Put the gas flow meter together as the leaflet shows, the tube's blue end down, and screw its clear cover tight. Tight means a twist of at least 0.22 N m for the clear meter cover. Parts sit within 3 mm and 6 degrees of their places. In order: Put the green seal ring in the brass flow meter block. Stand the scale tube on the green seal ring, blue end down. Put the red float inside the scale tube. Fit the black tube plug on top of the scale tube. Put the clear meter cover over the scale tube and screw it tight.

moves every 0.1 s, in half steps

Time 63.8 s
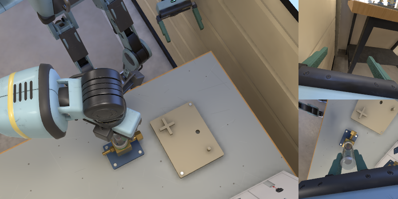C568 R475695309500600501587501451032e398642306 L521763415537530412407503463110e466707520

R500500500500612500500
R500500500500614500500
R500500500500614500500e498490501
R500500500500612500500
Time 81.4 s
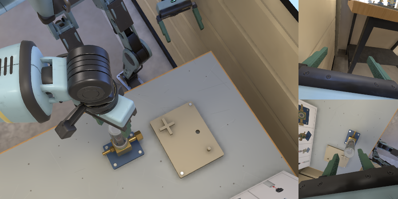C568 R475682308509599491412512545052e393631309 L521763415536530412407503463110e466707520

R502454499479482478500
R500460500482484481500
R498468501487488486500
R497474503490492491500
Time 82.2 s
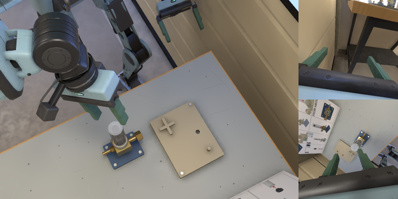C568 R475670309528594478410533529052e384629311 L521763415536530412407503463110e466707519

hold
hold
hold
hold
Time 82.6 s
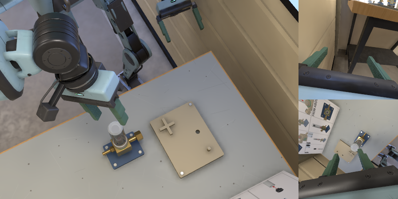C568 R475670309528594478410533529052e384629311 L521763415537530412407503463110e466707519

hold
hold
hold
hold
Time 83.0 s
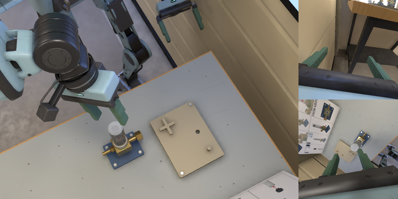C568 R475670308528594478410533529052e384629311 L521763415536530412407503463110e466707519

done
